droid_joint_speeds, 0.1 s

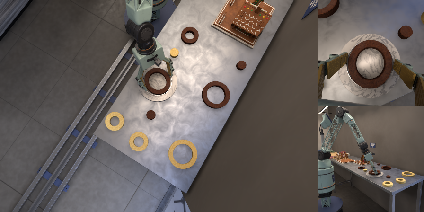R joints 34 31 119 52 16 98, 704 -359 53, 40 0 -92, -1 -100 0, 145. Torso joints 29. Base. Camera 974 -522 1110, -14 9 -99, 52 86 1

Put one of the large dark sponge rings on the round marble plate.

[0.02, -0.04, -0.04, -0.22, 0.06, 0.22, 0.07, 0.000, 0.000, 0.000, 0.00]
